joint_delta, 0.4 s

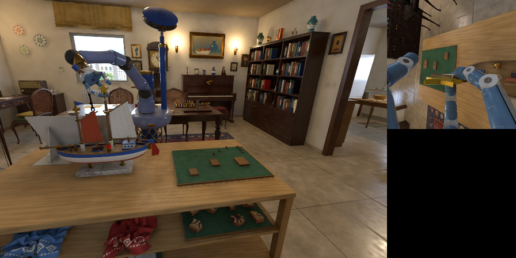R joints 20 44 -24 53 -112 -86 -95, 707 -146 404, 50 60 -62, -37 -50 -78, 45, tips 0 -62 147, 13 7 148, -14 6 149. Torso joints 576. Base. Camera 1617 100 507, -93 19 -31, 19 98 2

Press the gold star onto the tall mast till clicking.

R499499500509500504493485t500500500i492498497m508499497 B500500500
